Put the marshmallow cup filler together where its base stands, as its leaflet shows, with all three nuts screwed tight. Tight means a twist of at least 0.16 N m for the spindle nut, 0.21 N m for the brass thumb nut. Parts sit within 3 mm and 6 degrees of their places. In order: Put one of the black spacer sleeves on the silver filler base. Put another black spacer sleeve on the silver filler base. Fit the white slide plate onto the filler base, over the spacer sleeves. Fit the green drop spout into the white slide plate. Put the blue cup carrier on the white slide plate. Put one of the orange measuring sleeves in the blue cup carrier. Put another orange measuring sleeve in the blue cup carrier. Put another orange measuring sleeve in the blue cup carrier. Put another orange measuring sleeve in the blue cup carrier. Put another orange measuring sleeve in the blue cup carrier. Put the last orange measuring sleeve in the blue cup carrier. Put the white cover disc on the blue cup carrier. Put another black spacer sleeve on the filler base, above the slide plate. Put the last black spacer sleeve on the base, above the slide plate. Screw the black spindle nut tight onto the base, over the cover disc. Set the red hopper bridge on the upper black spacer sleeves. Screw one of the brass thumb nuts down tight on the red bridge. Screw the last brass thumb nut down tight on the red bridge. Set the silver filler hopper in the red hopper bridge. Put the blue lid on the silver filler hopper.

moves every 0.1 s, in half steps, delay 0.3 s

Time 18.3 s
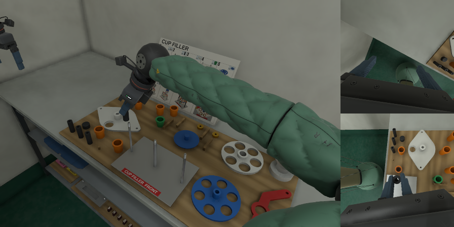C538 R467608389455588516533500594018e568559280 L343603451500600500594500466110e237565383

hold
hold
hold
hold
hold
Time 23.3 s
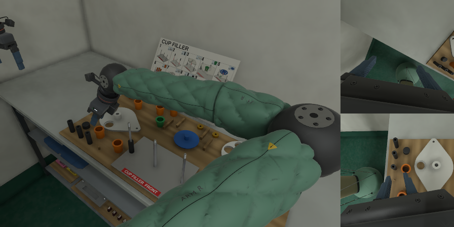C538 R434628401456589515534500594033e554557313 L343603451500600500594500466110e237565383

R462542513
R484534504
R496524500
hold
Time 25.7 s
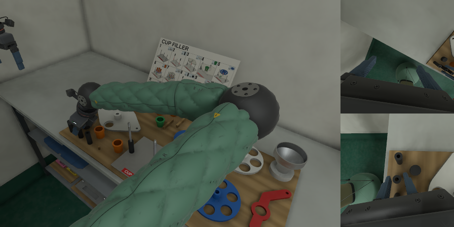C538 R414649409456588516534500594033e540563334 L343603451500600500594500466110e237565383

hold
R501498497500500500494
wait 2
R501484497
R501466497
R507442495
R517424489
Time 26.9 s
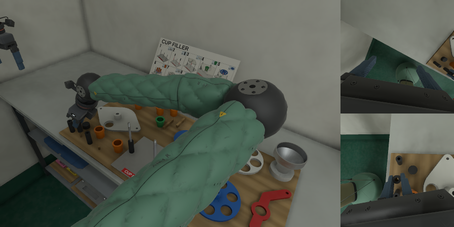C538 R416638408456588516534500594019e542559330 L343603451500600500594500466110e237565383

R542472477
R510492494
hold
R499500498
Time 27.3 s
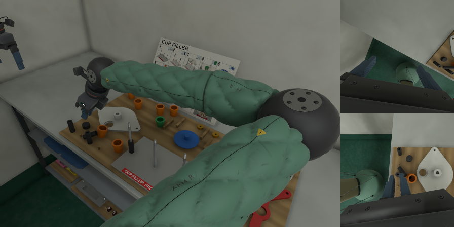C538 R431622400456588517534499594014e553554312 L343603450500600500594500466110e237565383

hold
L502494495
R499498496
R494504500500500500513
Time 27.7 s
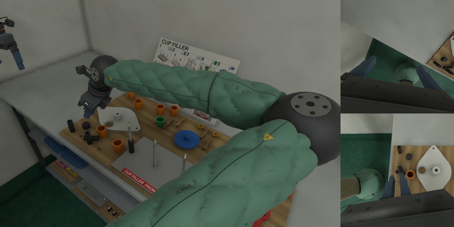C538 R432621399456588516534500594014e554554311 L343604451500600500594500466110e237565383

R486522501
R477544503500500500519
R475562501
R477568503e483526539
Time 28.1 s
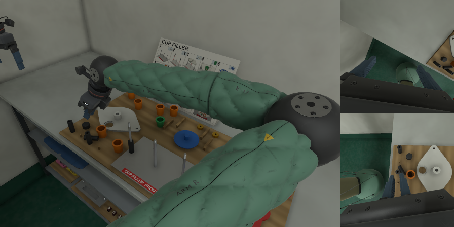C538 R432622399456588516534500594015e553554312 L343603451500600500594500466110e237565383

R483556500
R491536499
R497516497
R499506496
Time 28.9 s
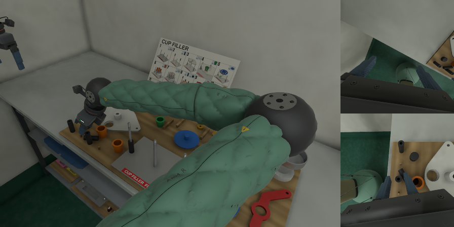C538 R425640401456588516534500594034e549560321 L343603451500600500594500466110e237565383

R501520497
R501530497
R501534497
R501528497
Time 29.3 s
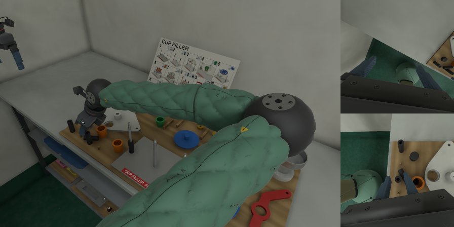C538 R425641401456588516534500594034e549561321 L343603451500600500594500466110e237565383

R501516497
hold
hold
R499496498500500500480
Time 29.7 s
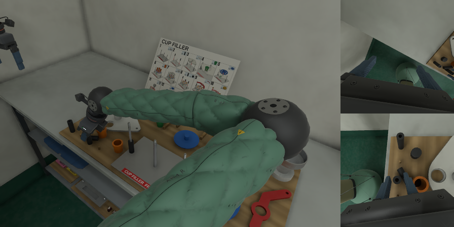C538 R425649401456588516534500594034e549565323 L343604451500600500594500466110e237565383

R499498498
hold
hold
hold
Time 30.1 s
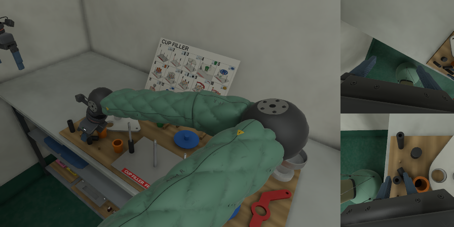C538 R425649401456588516534500594022e549565323 L343603451500600500594500466110e237565383

R501498497500500500494
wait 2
R501486497e497494503
R503470497
R508446493
R518430486
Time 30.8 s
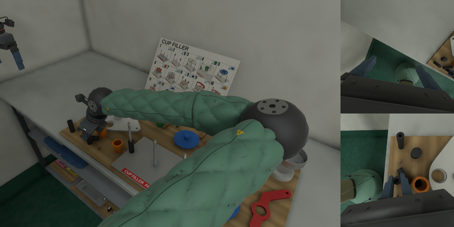C538 R425649401456588516534500594018e549565323 L343603451500600500594500466110e237565383

R542420477
R568422464e540484428
R586426455e550490409
R592436450500500500500e548504405
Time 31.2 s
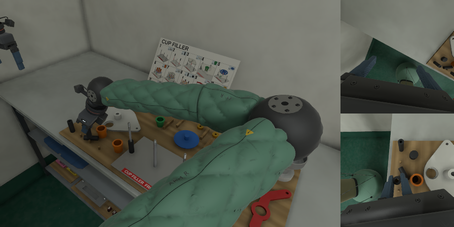C538 R428637399456588516534500594018e551560319 L343603451500600500594500466110e237565383

R600440449e549512396
R602448449e543516397
R604452448e539520396
R605456445e537528393
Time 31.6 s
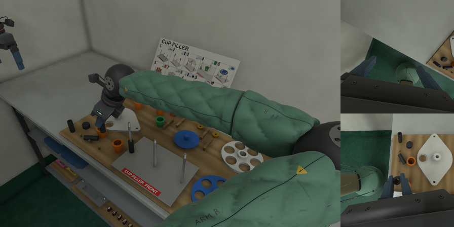C538 R446622390456588517534499594018e562557298 L343603450500600500594500466110e237565383

R605460445e530526396
R607464445e524528398
R609470444e519536402
R611474443e514536404
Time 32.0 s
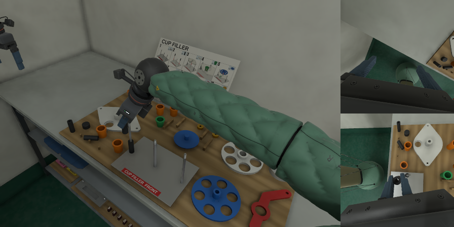C538 R466613380456588517534500594018e571561273 L343603451500600500594500466110e237565383

R613480444e508534406
R610484446
R599496450
R579510460
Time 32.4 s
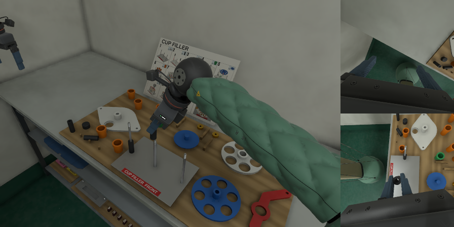C538 R493606366456588517534499594018e575569248 L343603451500600500594500466110e237565383

R548520475
R523520487
R507512495
hold
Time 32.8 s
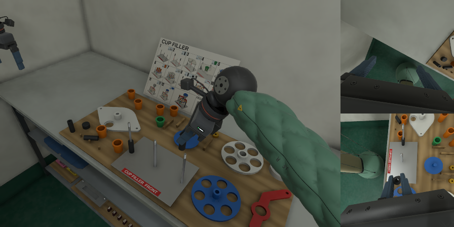C538 R512606357455588516534500594018e575577230 L343603450500600500594500466110e237566383

hold
hold
hold
hold
R497496499
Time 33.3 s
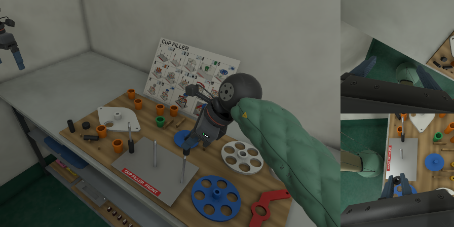C538 R514609356456588516534500594018e575579227 L343603451500600500594500466110e237566384

R496496500
hold
hold
R499498498
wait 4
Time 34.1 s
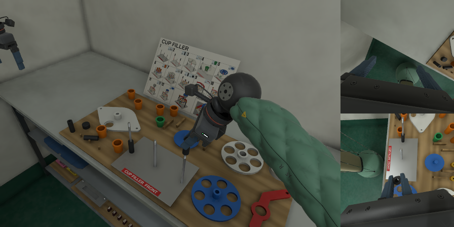C538 R514609356456588516534500594018e575579228 L343603451500600500594500466110e237566384

hold
R497500499501500497500
R497502499500500496500
R497504497
R497508497499500498500
R497514499
R497522499
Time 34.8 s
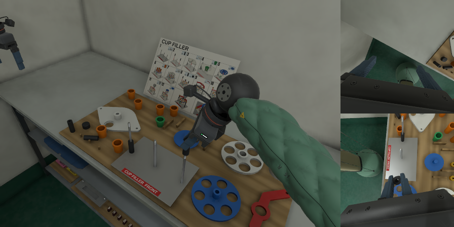C538 R513610356458589516534499594018e575579228 L343603451500600500594500466110e237566384

R499542498
R499560498
R499568498e501506504 L499498498
R499570498
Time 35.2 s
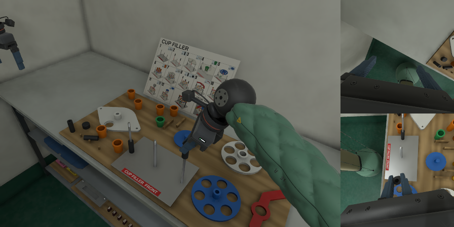C538 R513614356458589516534499594018e575580228 L343603451500600500594500466110e237566384

R499570498
R499570496
R499566498
R499558498
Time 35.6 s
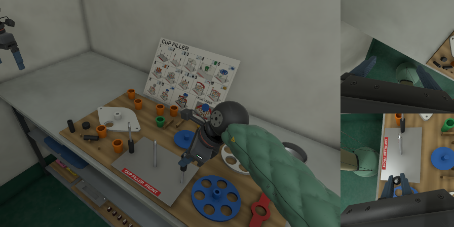C538 R513630356458589516534500594018e575582227 L343603451500600500594500466110e237565384

R499540498
R497520499
R497506499
hold
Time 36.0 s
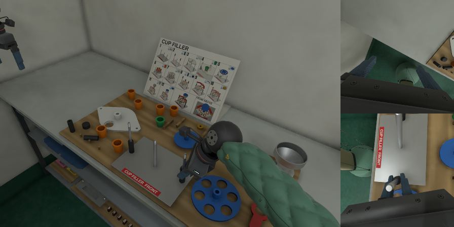C538 R513644356458589516534499594018e576585227 L343603451500600500594500466110e237565384

hold
R499498498500500500511
hold
hold
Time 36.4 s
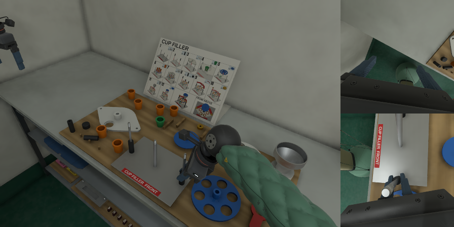C538 R513646356458589516534499594018e576586227 L343603451500600500594500466110e237565384

hold
R501488497
R507476495
R518454491
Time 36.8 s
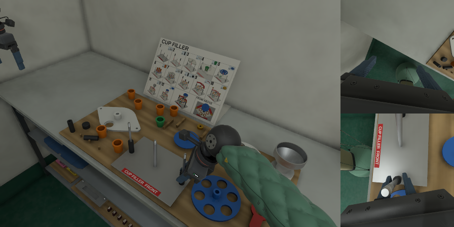C538 R513646356458589516534499594029e576586227 L343603451500600500594500466110e237565384

R532426487
R537404490499502498503e497482493
R535396497499504496500
R522398511498504494500
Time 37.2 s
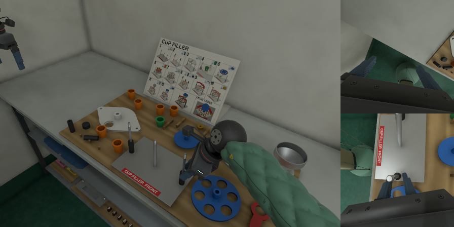C538 R516639355458589516534499594029e575586225 L343603451500600500594500466110e237565384

R503410525495504493500
R484426545494506491500
R464448562496508491500e503446589
R445466573496508489503
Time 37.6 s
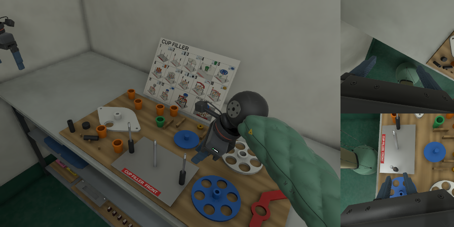C538 R523618356461591516537499593032e575583224 L343603450500600500594500466110e237565384

R428484584495510487500
R421502587495512487500
R417514589495510487500e476444641
R416524587495510487503e468446642
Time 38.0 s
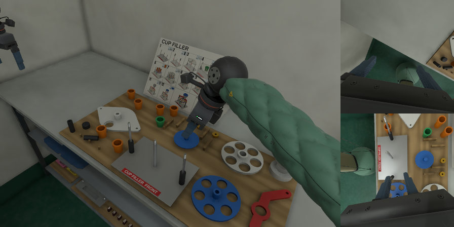C538 R514608370469594514542500591035e576572241 L343603451500600500594500466110e237565384

R419530584495510487500e461458640
R420534579493512488500e455466641
R419538577493512488500e448472639
R421540577496510489504e440478636
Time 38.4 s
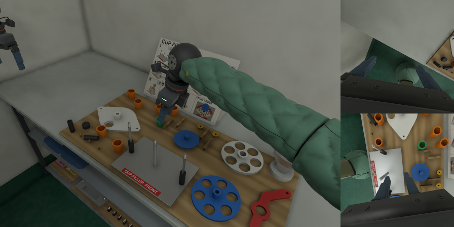C538 R499612388478597512548500587038e571560269 L343604451500600500594500466110e237566384

R421546577494510490500e433486634
R421548577493510488500e425494635
R424548573493510488500e420500629
R423552572494510490503e417508621
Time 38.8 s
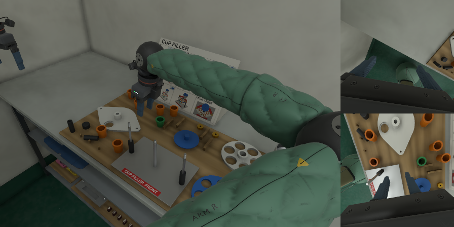C538 R479622408489599507556500583042e560553298 L343604451500600500594500466110e237565383

R423554572495508493500e415518616
R427556566498506494500
R435556558499504496500
R451548545
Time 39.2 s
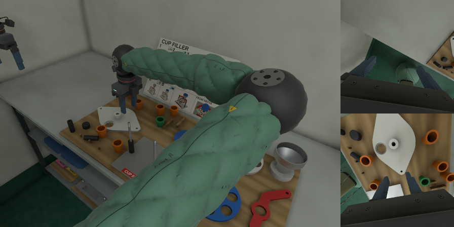C538 R461633425498600501562500578045e543551325 L343604451500600500594500466110e237565383

R472534526
R487520511
hold
hold
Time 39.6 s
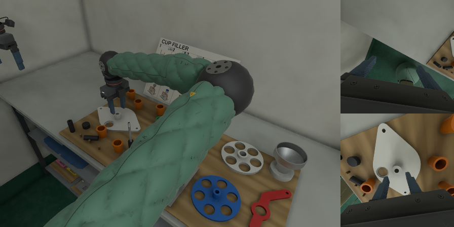C538 R448645437500600499564500577045e529556342 L343604451500600500594500466110e237565383

hold
R501498497
hold
hold
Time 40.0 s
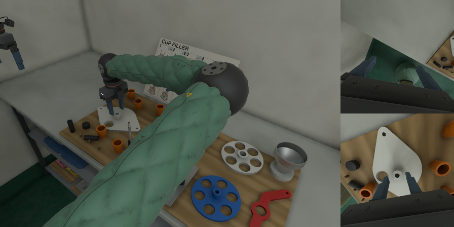C538 R447647438500600500564500577045e527558345 L343603451500600500594500466110e237565383

R505498496
hold
hold
hold
R503506497
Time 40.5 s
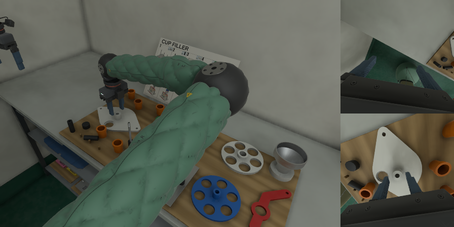C538 R447647438500600500564500577045e527558344 L343604451500600500594500466110e237565383

R502516495
R502526495
R503530497
R501524497
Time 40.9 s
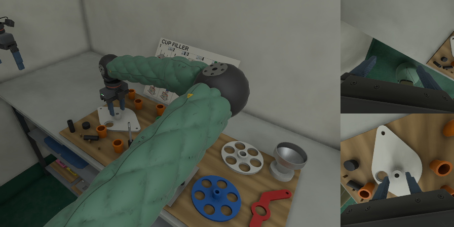C538 R447648438500600500564500577045e527558344 L343604451500600500594500466110e237565383

R499512498e486508514
Re486506514
R501498497
hold
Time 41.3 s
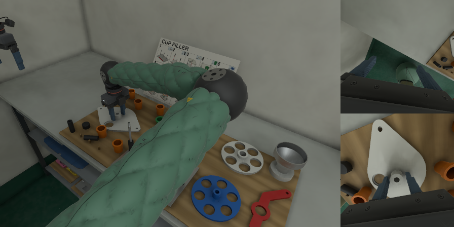C538 R448654437500600500564500577045e528562345 L343604451500600500594500466110e237565383

R503498497500500500479
hold
hold
hold
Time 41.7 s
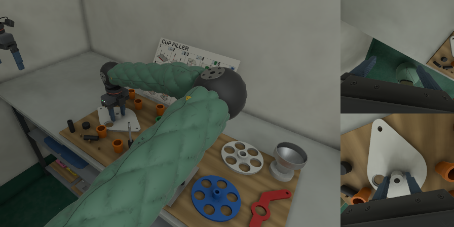C538 R448655437500600500564500577045e527561345 L343604451500600500594500466110e237565383

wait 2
R501496497500500500490
R501494497
R501482497
R501464497
R504434494
R508406488502500499500
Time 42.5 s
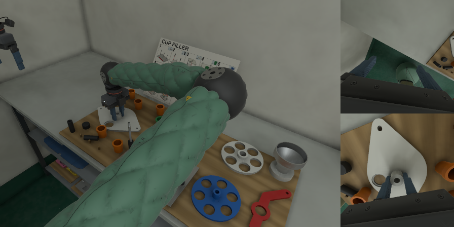C538 R448655437500600500564500577031e527561345 L343604451500600500594500466110e237565383

R515390477
R522384463e515452466
R533394453e522454457
R540404439e531464449
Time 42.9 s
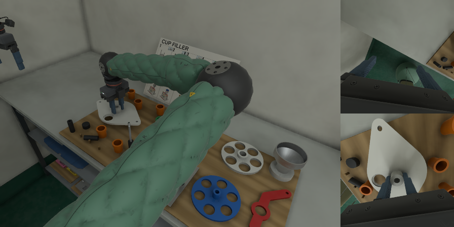C538 R449642436500600500564500577031e529555342 L343604451500600500594500466110e237565383

R552416425e545472435
R561428411e552480425
R567444402498502501500e558490414
R570458395e560498407
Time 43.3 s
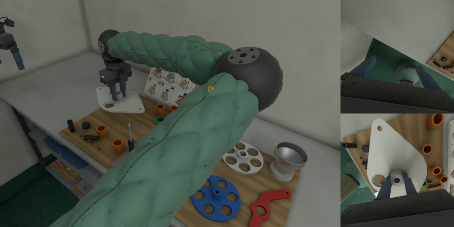C538 R455620427500600501564499577031e536544330 L343604451500600500594500466110e237565383

R570476395e558510408
R574488393e560520403
R574502393e557530400
R572512394e553536399
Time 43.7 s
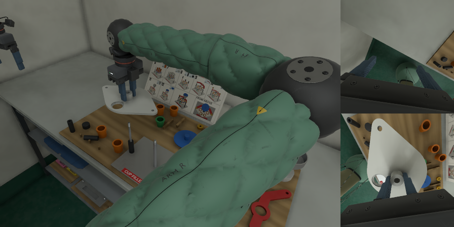C538 R469608406500600501565499576031e549540309 L343603451500600500594500466110e237565383

R562522407e544540411
R553528421e535540426
R534528450e521530460
R518522474
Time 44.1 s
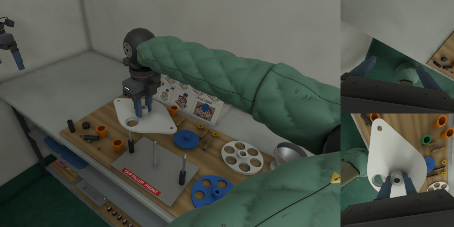C538 R484608384500600501565499576031e562545284 L343604451500600500594500466110e237566383

R505510491
R501502497
hold
hold
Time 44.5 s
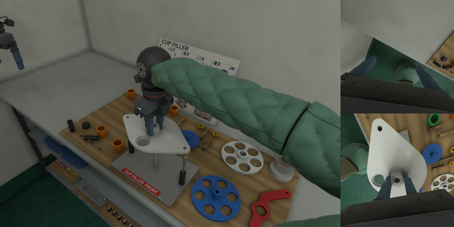C538 R492614372500600500565500576031e568551272 L343603451500600500594500466110e237565383

hold
hold
R499496496
hold
R499496498
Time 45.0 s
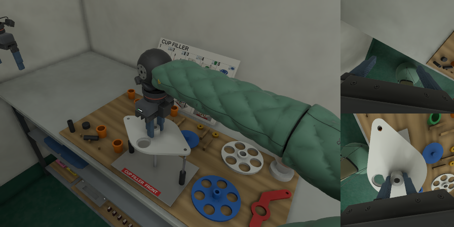C538 R492614372500600500565500576031e568552271 L343603451500600500594500466110e237565383

hold
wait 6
R502498495
R503498492
R503498492
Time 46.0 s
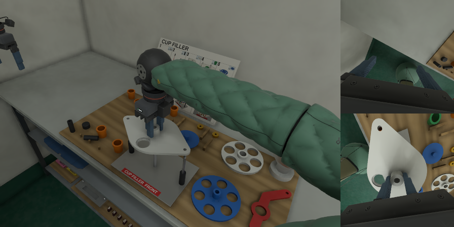C538 R492614372500600500565500576031e568552271 L343603451500600500594500466110e237565383

hold
hold
hold
hold
